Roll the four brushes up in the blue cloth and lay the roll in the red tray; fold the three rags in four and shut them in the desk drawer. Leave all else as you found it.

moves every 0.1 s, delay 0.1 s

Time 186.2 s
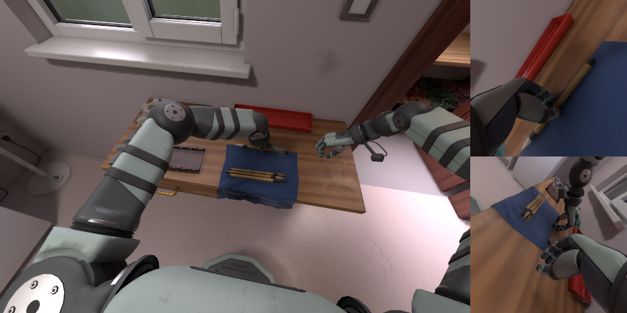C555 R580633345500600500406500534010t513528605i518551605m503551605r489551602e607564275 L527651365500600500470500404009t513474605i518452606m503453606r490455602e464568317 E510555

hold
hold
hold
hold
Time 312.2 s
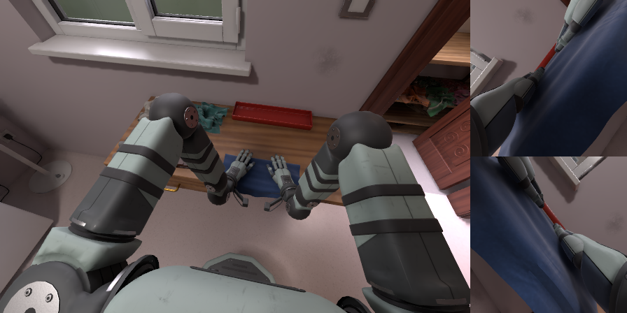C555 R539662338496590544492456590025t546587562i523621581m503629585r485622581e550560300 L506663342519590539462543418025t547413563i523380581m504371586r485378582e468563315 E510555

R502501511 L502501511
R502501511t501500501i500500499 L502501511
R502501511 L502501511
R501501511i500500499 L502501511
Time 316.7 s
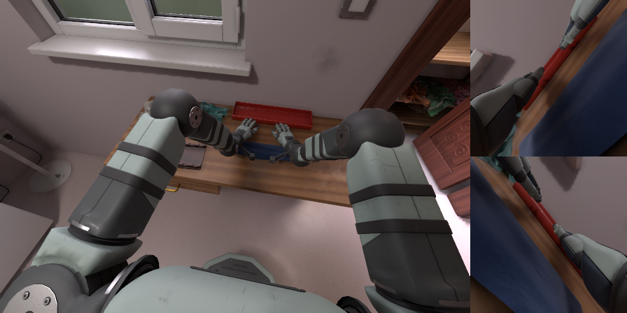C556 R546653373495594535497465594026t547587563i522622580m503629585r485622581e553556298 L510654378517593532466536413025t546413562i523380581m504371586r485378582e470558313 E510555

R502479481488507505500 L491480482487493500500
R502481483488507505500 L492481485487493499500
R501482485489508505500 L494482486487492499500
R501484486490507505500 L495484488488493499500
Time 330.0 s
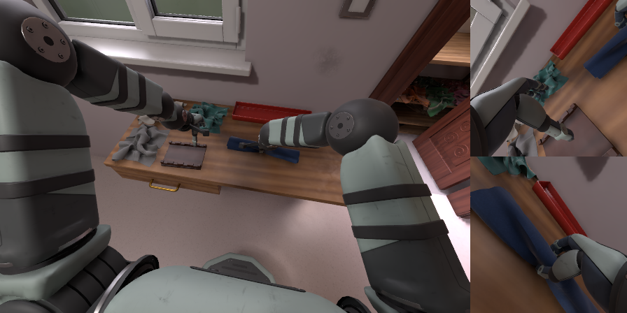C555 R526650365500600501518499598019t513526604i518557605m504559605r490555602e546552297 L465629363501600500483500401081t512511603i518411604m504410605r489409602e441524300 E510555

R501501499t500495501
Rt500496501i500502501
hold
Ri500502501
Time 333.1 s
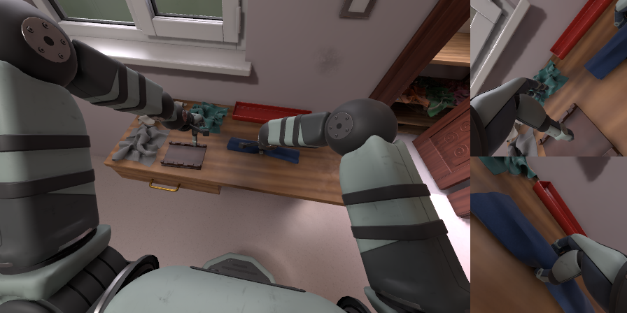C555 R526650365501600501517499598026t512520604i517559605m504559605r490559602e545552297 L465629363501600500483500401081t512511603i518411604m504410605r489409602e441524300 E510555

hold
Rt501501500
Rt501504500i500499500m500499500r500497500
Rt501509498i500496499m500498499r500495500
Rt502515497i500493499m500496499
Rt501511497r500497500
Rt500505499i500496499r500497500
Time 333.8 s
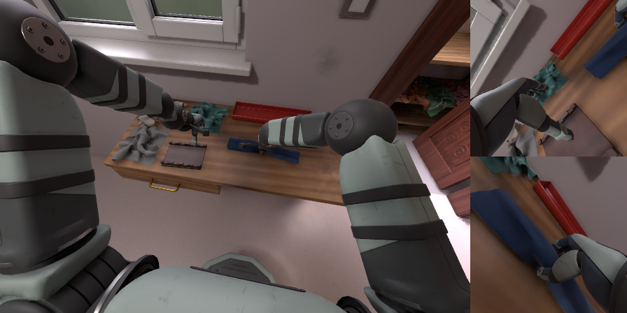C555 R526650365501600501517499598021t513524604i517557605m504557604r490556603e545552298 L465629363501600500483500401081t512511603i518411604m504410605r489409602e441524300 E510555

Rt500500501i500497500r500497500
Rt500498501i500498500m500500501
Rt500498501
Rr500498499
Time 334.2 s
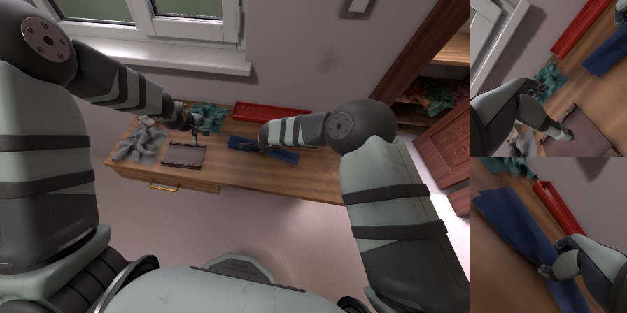C555 R526650365501600501517499598015t513528603i518556605m504555604r490553603e545552297 L465629363501600500483500401081t512511603i518411604m504410605r489409602e441524299 E510555

Rt499499500m500499500
Ri500499500r500498500
Rt499498500
hold
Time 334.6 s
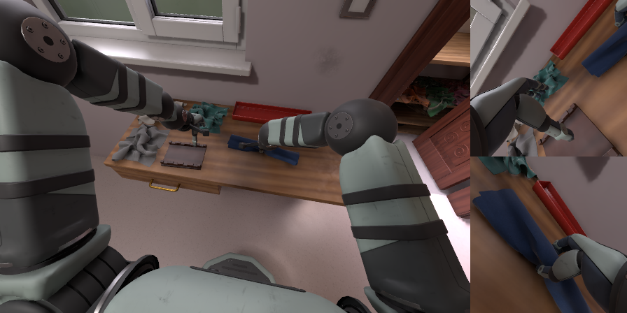C555 R526650365501600501517499598016t513526604i518556605m504555605r490551602e545552297 L465629363501600500483500401081t512511603i518411604m504410605r489409602e441524299 E510555

hold
hold
hold
hold
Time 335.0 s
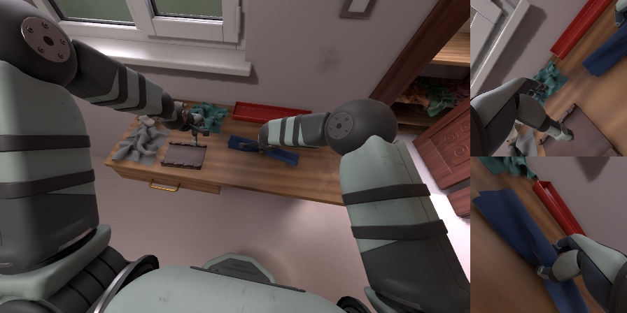C555 R526650365501600501517499598018t513525604i518556605m504554605r490551603e545552297 L465629363501600500483500401081t512511603i518411604m504410605r489409602e441524299 E510555

Rt500499500m500501500r500501500
Rm500499500r500503500
Rt500501500i500500501m499500500r500502499
Rt501508498i500496499m500498499r500499499
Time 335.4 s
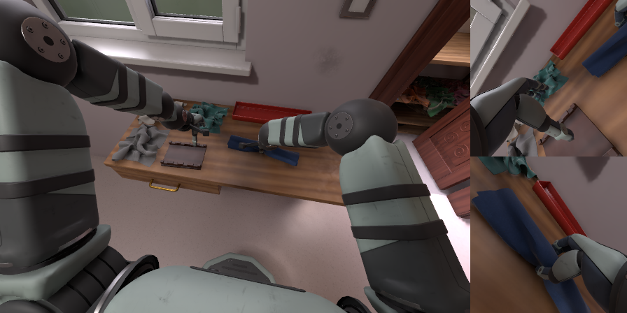C555 R526650365501600501517499598018t513524604i518556605m504555605r490552603e545552297 L465629363501600500483500401081t512511603i518411604m504410605r489409602e441524299 E510555

Rt501514496i500493498m500496499
Rt501515495i500491497r500498500
Rt501513496m500496499
Rr500498500
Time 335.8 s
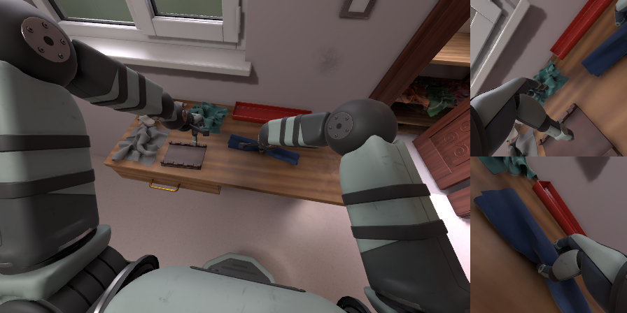C555 R526650365501600501518499598013t513528603i518555605m503553605r489552602e545552297 L465629363501600500483500401081t512511603i518411604m504410605r489409602e441524299 E510555

hold
Rt501513496r500497500
hold
Ri500491498m500496499
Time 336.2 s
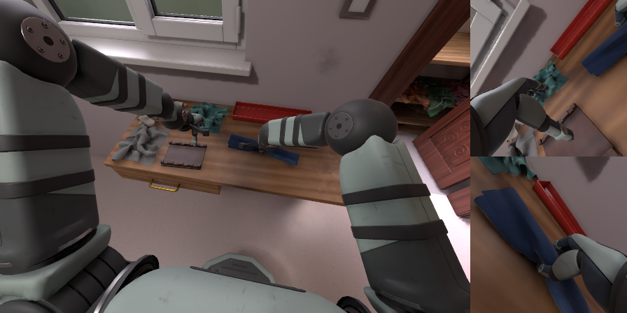C555 R526650365501600501518499598013t514529603i518555605m503553605r489551603e545552297 L465629363501600500483500401081t512511603i518411604m504410605r489409602e441524299 E510555

hold
hold
Rt501514495m500495498
hold
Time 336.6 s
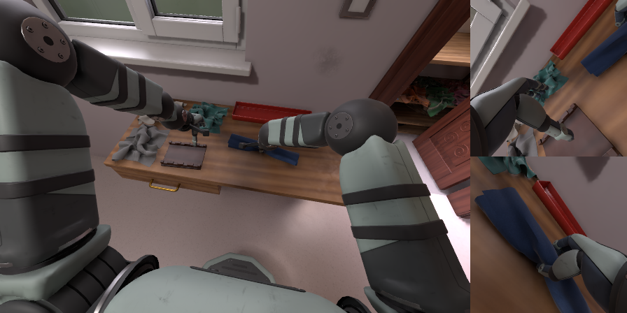C555 R526650365501600501518498598012t514528603i518555605m503553605r489551603e545552297 L465629363501600500483500401081t512511603i518411604m504410605r489409602e441524299 E510555

hold
hold
hold
hold
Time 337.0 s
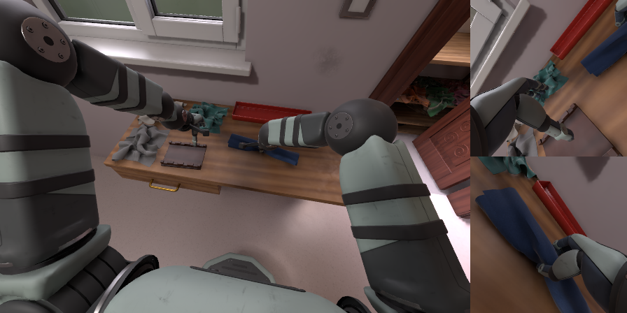C555 R526650365501600501518498598012t514528603i518554605m503552605r489551603e545552297 L465629363501600500483500401081t512511603i518411604m504410605r489409602e441524299 E510555

hold
hold
hold
hold
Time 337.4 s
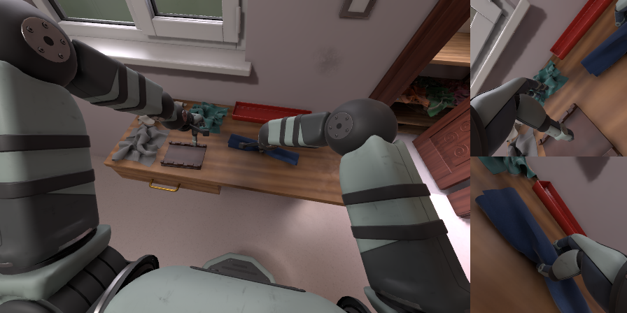C555 R526650365501600501518498598012t514528604i518554605m503552605r489551603e545552297 L465629363501600500483500401081t512511603i518411604m504410605r489409602e441524299 E510555

hold
hold
hold
hold
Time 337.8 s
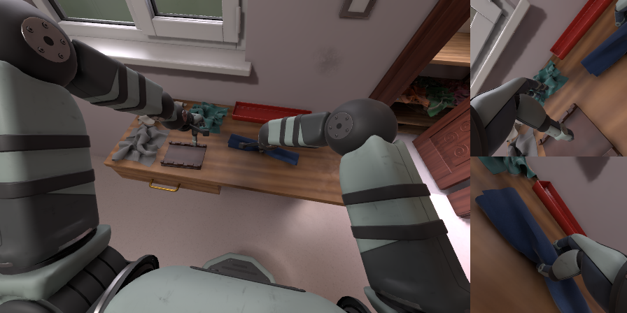C555 R526650365501600501518498598012t514528604i518554605m503552605r489551603e545552297 L465629363501600500483500401081t512511603i518411604m504410605r489409602e441524299 E510555

Ri499491497
hold
hold
hold
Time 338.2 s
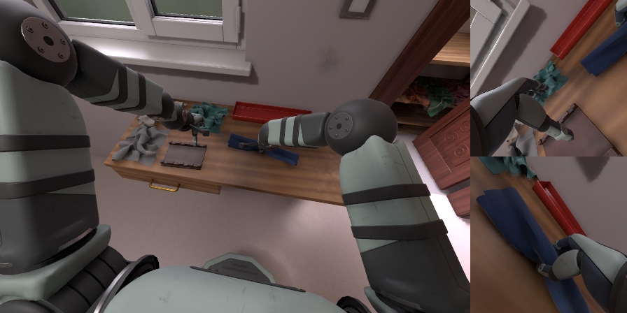C555 R526650365501600501517499598012t514528604i517554605m503552605r489550603e545552297 L465629363501600500483500401081t512511603i518411604m504410605r489409602e441524299 E510555

hold
R501497499
R501495498
R501492499500500501500
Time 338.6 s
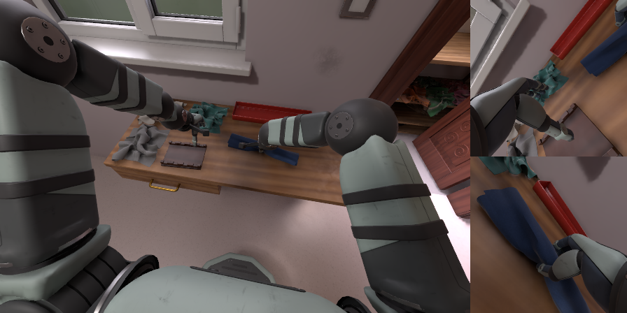C556 R526650365501600501517499598012t514528604i517554605m503552605r489550603e545552297 L465629363501600500483500401081t512511603i518411604m504410605r489409602e441524299 E510555

R501490499
R501488499501498501500
R501487499501495500500
R501486500502494500500
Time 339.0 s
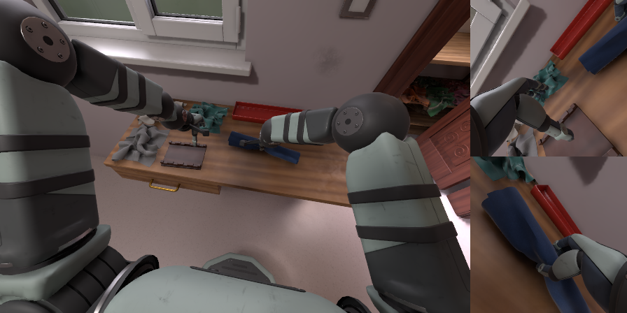C556 R526646365500600501516499599012t514528604i517554605m503552605r489550603e547549296 L465629363501600500483500401081t512511603i518411604m504410605r489409602e441524299 E510555

R503484500502493500500
R503482501502493500500
R503483500502494500500
R502489500
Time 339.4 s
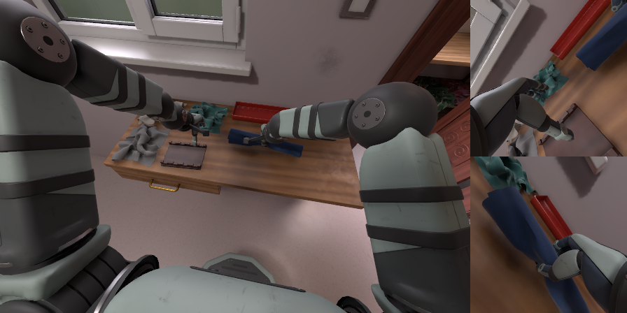C556 R526639366500600504505496600012t514528604i517554605m503552605r489550603e549544294 L465629363501600500483500401081t512511603i518411604m504410605r489409602e441524299 E510555

hold
hold
hold
R501499498
hold
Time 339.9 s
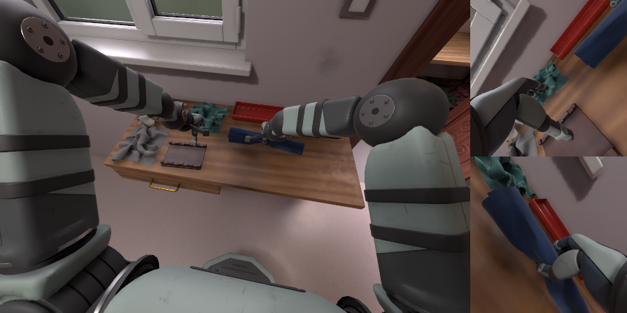C556 R527637366500600505504495600012t514528604i517554605m503552605r489550603e550542293 L465629363501600500483500401081t512511603i518411604m504410605r489409602e441524299 E510555

hold
hold
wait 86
B501500500
B502500500
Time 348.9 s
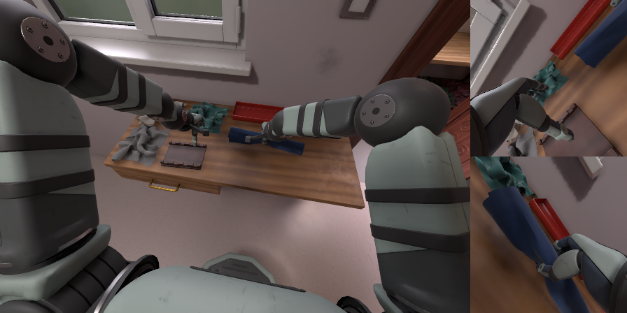C556 R527637366500600505504495600012t514528604i517554605m503552605r489550603e550542293 L465629363501600500483500401081t512511603i518411604m504410605r489409602e441524299 E510555

B504500500
B505500500
B506500500
B508500500
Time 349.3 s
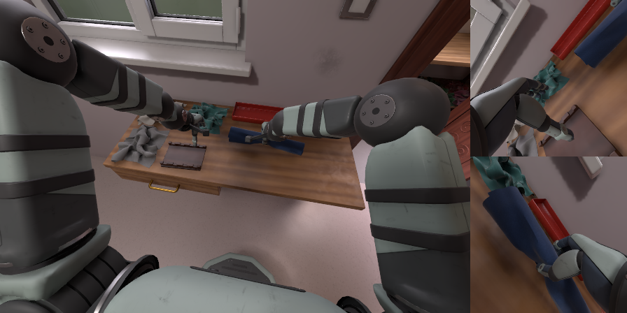C555 R527637366500600505504495600012t514528604i517554605m503552605r489550603e551542294 L465629363501600500483500401081t512511603i518411604m504410605r489409602e441524300 E510555

B509500500
B510500500
B510500500
B510500500
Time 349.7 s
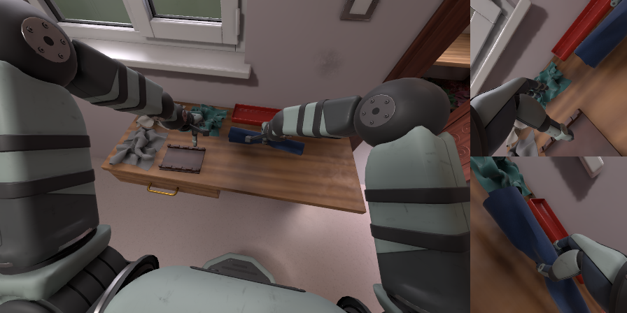C555 R527637366500600505504495600012t514528604i517554605m503552605r489550603e551542293 L465629363501600500483500401081t512511603i518411604m504410605r489409602e441524299 E510555

B510500500
B510500500
B510500500
B510500500
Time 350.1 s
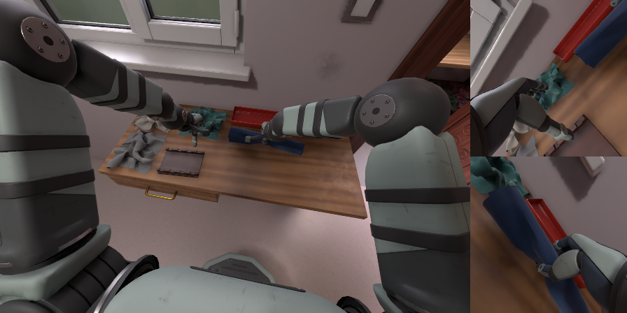C555 R527637366500600505504495600012t514528604i517554605m503552605r489550603e550542293 L465629363501600500483500401081t512511603i518411604m504410605r489409602e441524299 E510555

B509500500
B508500500
B506500500
B505500500
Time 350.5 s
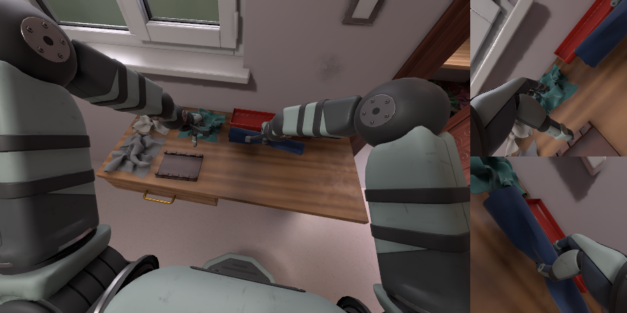C556 R527638366500600505504495600012t514528604i517554605m503552605r489550603e550542293 L465629363501600500483500401081t512511603i518411604m504410605r489409602e441524299 E510555

B504500500
hold
hold
B502500500
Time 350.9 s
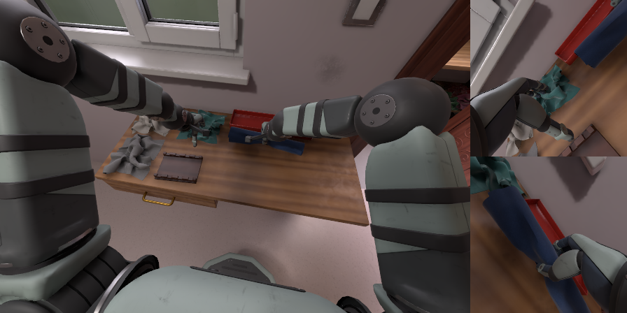C556 R527637366500600505504495600012t514528604i517554605m503552605r489550603e550542293 L465629363501600500483500401081t512511603i518411604m504410605r489409602e441524299 E510555

B504500500
B506500500
B508500500
B509500500
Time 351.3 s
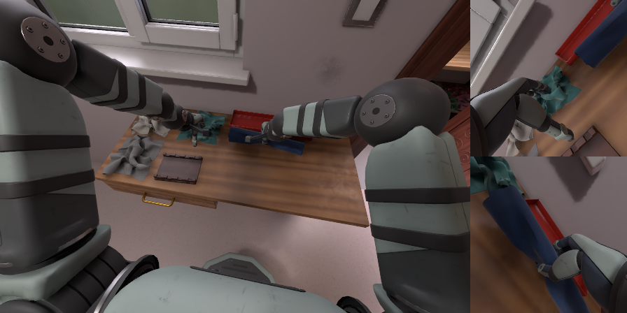C555 R527637366500600505504495600012t514528604i517554605m503552605r489550603e551542294 L465629363501600500483500401081t512511603i518411604m504410605r489409602e441524300 E510555

B510500500
B509500500
B507500500
B505500500
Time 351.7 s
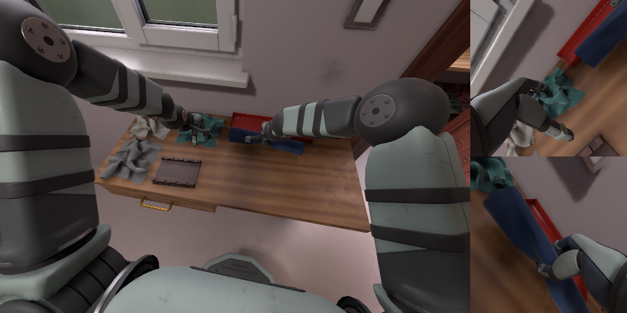C556 R527638366500600505504495600012t514528604i517554605m503552605r489550603e550542293 L465629363501600500483500401081t512511603i518411604m504410605r489409602e441524299 E510555

B503500500
hold
hold
hold
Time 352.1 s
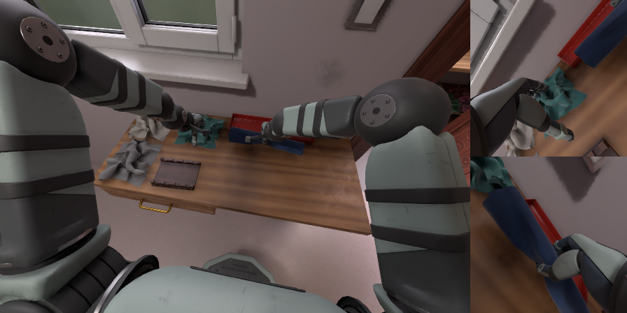C556 R527637365500600505504495600012t514528604i517554605m503552605r489550603e550542293 L464629363501600500483500401081t512511603i518411604m504410605r489409602e441524299 E510555

hold
R507499510501499500500
R513498522
R516498526501498500500
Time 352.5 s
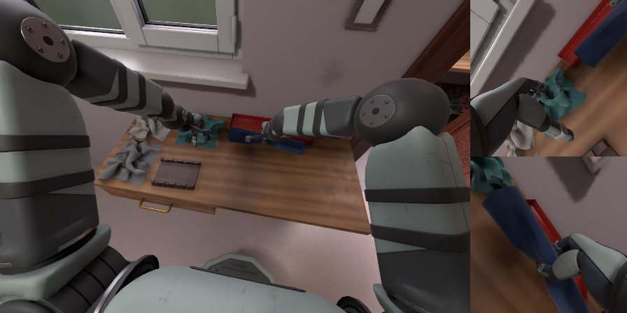C555 R528637368500600505503495600012t514528604i517554605m503552605r489550603e551543294 L465629363501600500483500401081t512511603i518411604m504410605r489409602e441524299 E510555

R514497524501498500500
R512498522502498500500
R510498521
R509499521501498500500
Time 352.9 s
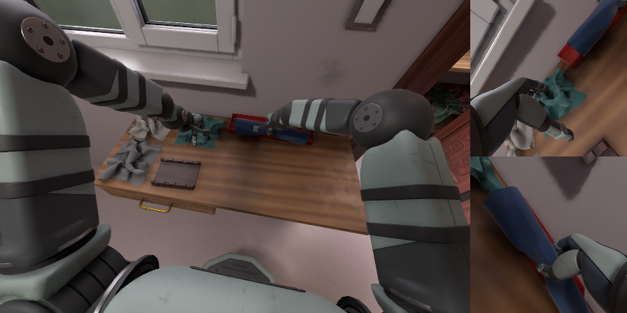C556 R533637378500600506501494600012t514528604i517554605m503552605r489550603e553548296 L464629363501600500483500401081t512511603i518411604m504410605r489409602e441524299 E510555

R508500520501498500500
R508501518
R507501517502499500500
R505502516502498500500
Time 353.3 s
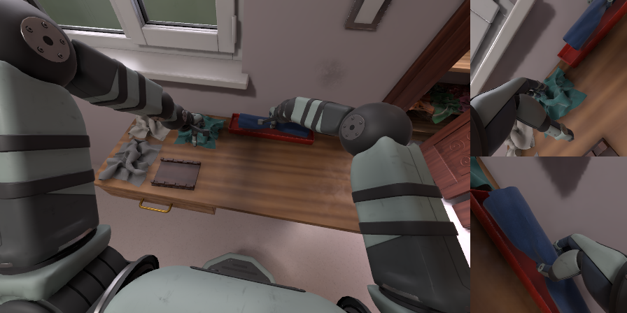C556 R537637387500600507499493600012t514528604i517554605m503552605r489550603e553556298 L464629363501600500483500401081t512511603i518411604m504410605r489409602e441524299 E510555

R504502514
R502501508
hold
hold
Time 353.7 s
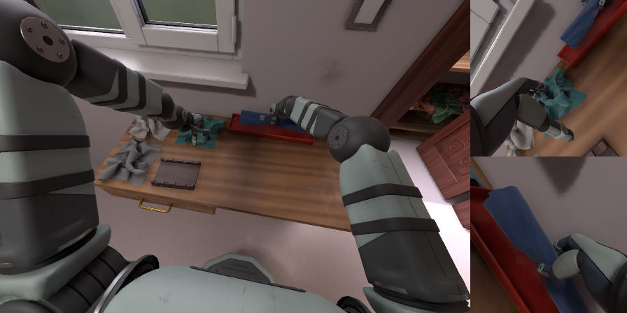C556 R539638394500600509497491600012t514528604i517554605m503552605r489550603e552563300 L464629363501600500483500401081t512511603i518411604m504410605r489409602e441524299 E510555

hold
R501498498
hold
hold
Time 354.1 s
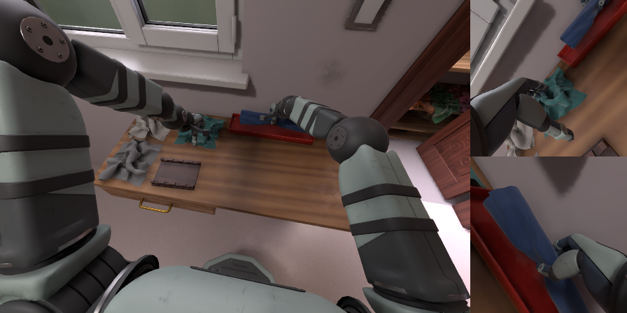C556 R539638394500600509497491600012t514528604i517554605m503552605r489550603e552564300 L464629363501600500483500401081t512511603i518411604m504410605r489409602e441524299 E510555

hold
hold
hold
hold
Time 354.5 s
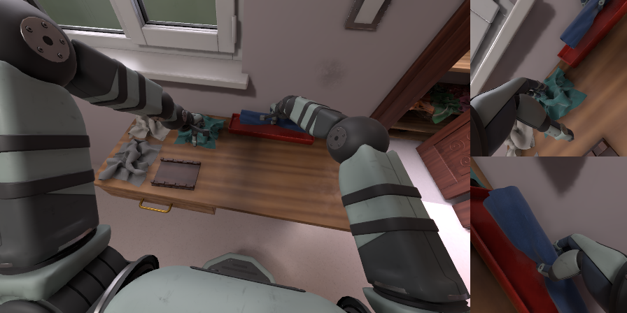C556 R539638394500600509497491600012t514528604i517554605m503552605r489550603e552563300 L464629363501600500483500401081t512511603i518411604m504410605r489409602e441524299 E510555

hold
hold
hold
hold
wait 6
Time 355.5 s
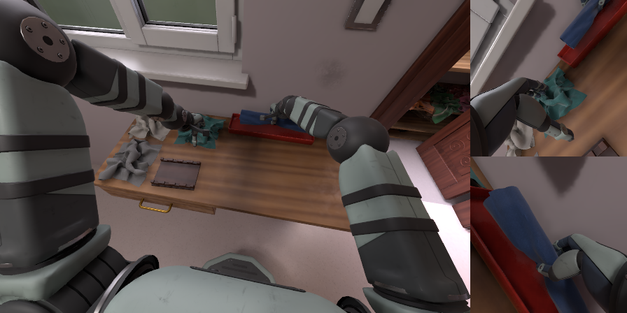C556 R539638394500600509497491600012t514528604i517554605m503552605r489550603e552563300 L464629363501600500483500401081t512511603i518411604m504410605r489409602e441524299 E510555

hold
hold
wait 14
R500504498
R500510498
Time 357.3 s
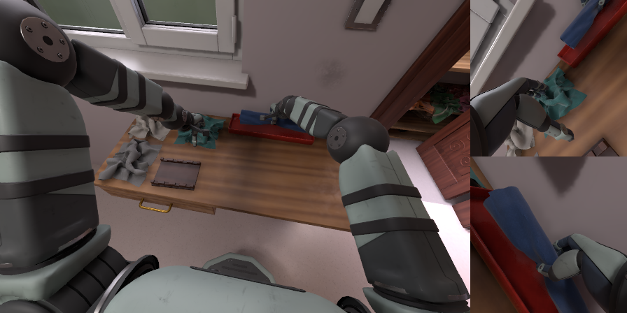C556 R539638394500600509497491600012t514528604i517554605m503552605r489550603e552563300 L464629363501600500483500401081t512511603i518411604m504410605r489409602e441524299 E510555

R500513498500499500500
R500513498
R500512499
R500511498
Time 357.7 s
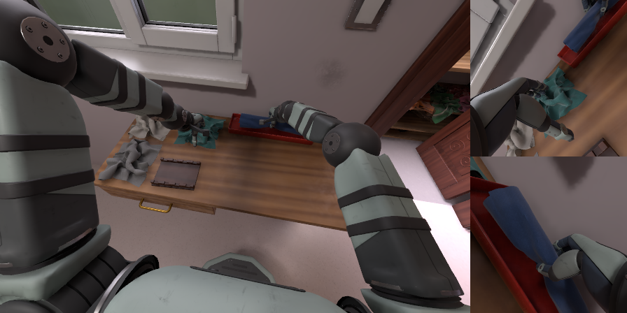C556 R538644394500600509496491600012t514528604i517554605m503552605r489550603e551568300 L464629363501600500483500401081t512511603i518411604m504410605r489409602e441524299 E510555

R501506498
hold
hold
R500498498
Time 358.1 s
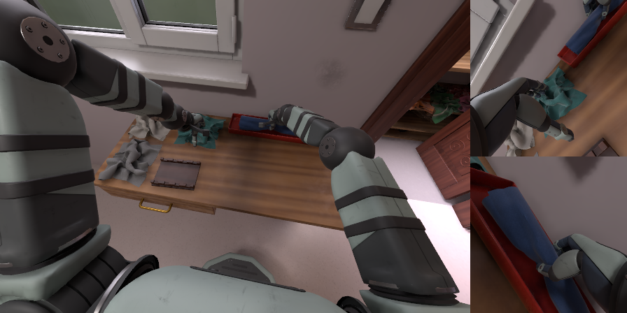C556 R539647394500600509496491600012t514528604i517554605m503552605r489550603e551571301 L464629363501600500483500401081t512511603i518411604m504410605r489409602e441524299 E510555

hold
hold
hold
R500498498
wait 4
R500499498
R500501498
R500502498
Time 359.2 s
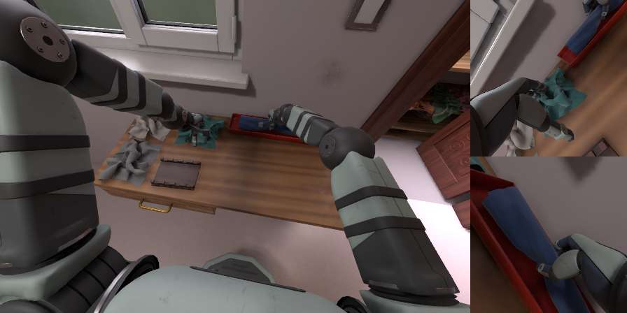C556 R538647394500600509496491600012t514528604i517554605m503552605r489550603e551571301 L464629363501600500483500401081t512511603i518411604m504410605r489409602e441524299 E510555

R501502498
R501502498
R501503497
R500503497
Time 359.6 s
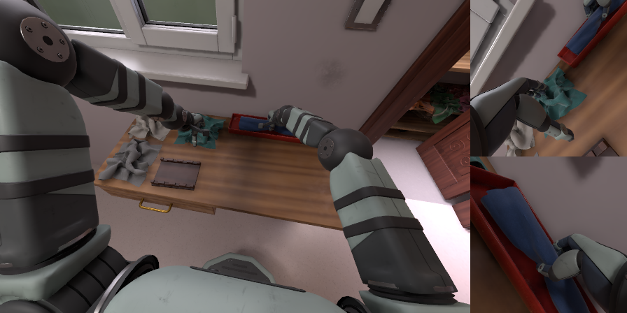C556 R538648394500600509496491600012t514528604i517554605m503552605r489550603e551572301 L464629363501600500483500401081t512511603i518411604m504410605r489409602e441524299 E510555

R500502498
R500503498
R501503498r500498500
R501499498t500509497
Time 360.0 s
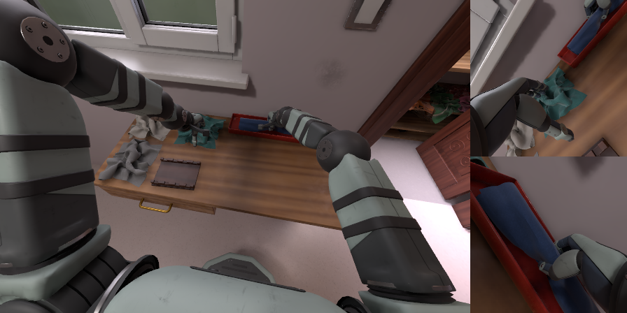C555 R538649394500600509496491600005t514533602i517551604m503550604r489550603e550573301 L465629363501600500483500401081t512511603i518411604m504410605r489409602e441524299 E510555

hold
Ri500493499
hold
Rt500510496i500493498
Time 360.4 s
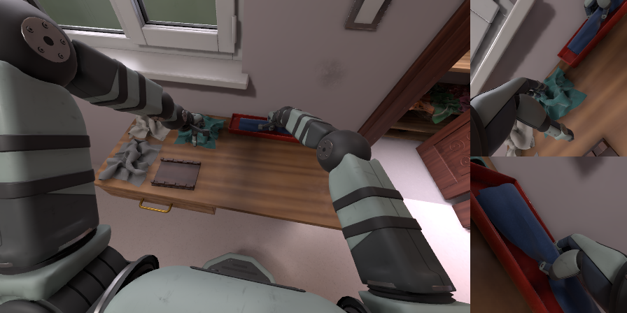C556 R538649394500600509496491600005t514533602i517551604m503550604r489549603e550573301 L465629363501600500483500401081t512511603i518411604m504410605r489409602e441524299 E510555

Rm500497500r500498499
Rt500509497i500494498
Rt500508498m500498500
Rt500507498i500495499
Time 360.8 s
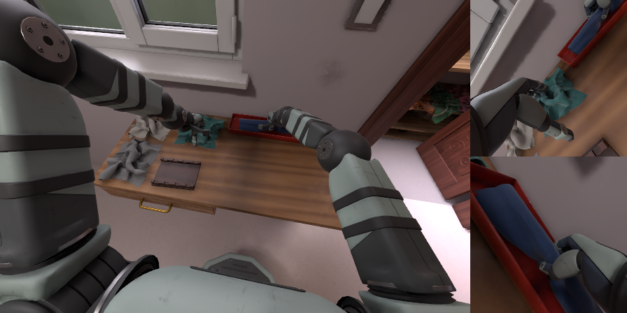C556 R538649394500600509496491600004t514533602i517551604m503549604r489548602e551573301 L465629363501600500483500401081t512511603i518411604m504410605r489409602e441524299 E510555

Rt500505499i500496500
Rt499503500i500497500m501500500
Rt499501500i500497499
Rt499500500i500497499r500498500
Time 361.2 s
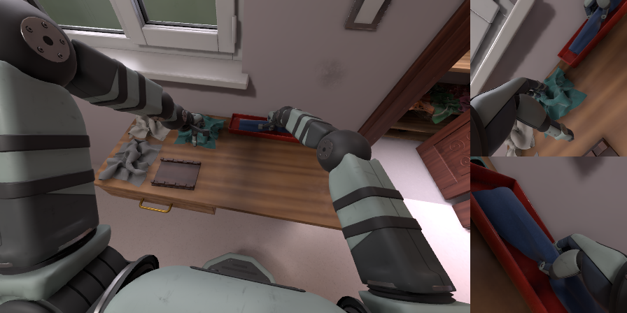C556 R538649394500600509496491600005t514533603i518552605m503549605r489548602e551573301 L465629363501600500483500401081t512511603i518411604m504410605r489409602e441524299 E510555

Rt499499500
Ri500499500
Rt499498501
Rm499500500
